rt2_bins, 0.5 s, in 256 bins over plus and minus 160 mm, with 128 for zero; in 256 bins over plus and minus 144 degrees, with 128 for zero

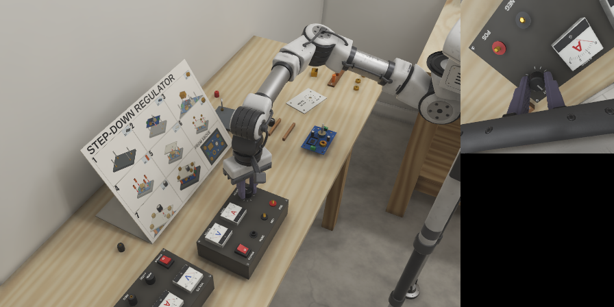R 511 483 82, 1 1 -100, 33 94 1, 23. Base. Camera 43 1054 930, 48 -53 -70, -76 -65 -4

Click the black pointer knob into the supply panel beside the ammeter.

0 128 128 124 128 128 128 254 128 128 128
